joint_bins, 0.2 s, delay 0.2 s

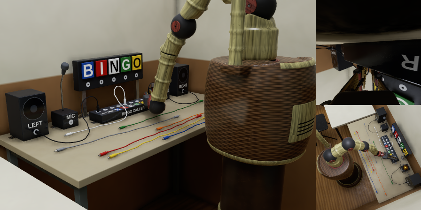R joints -7 62 71 30 -141 76 -11, 762 -79 853, 86 -51 -2, 51 86 -2, 12. Torso joints 392. Base. Camera -697 1089 1308, 73 -62 -27, -65 -76 0

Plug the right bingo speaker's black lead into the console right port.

128 128 128 128 128 128 128 43 128 128 128 128
